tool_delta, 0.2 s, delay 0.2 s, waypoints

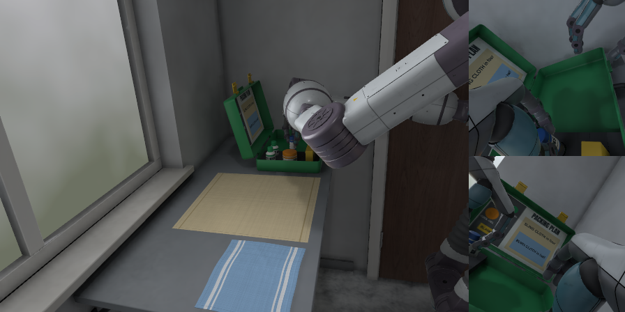R 349 444 1452, -57 79 24, -72 -62 31, 55, tips 21 20 153, 30 96 155, 6 96 154. L 197 462 1314, -4 100 3, 21 4 -98, 14, tips 22 -40 152, 31 -73 154, 5 -75 155. Base. Camera 560, -3 36 93, 100 9 0

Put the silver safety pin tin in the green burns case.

R500500500500500500499t500500500i500500500m500500500 L500500510499500500487t501478492i498512495m501511495 B500500500
